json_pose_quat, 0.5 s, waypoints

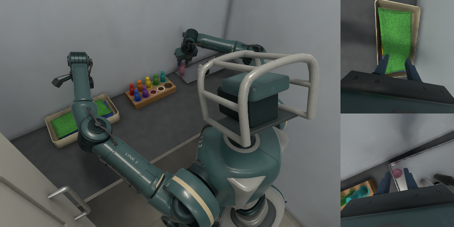R 573 -373 83, 34 -15 -93, -40 -91 0, 36. L 647 189 155, 23 14 -96, 91 -39 16, 44. Base. Camera -73 391 781, 47 -47 -75, -72 -69 -2
{"right": {"position": [0.573, -0.373, 0.083], "rotation": [0.040, 0.960, -0.202, 0.188], "gripper": 0.036}, "left": {"position": [0.647, 0.189, 0.155], "rotation": [0.005, 0.821, 0.553, 0.138], "gripper": 0.044}, "base": [0.000, 0.000, 0.000]}

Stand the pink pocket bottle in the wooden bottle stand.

{"right": {"position": [0.573, -0.373, 0.081], "gripper": 0.030}, "left": {"position": [0.647, 0.189, 0.154]}}
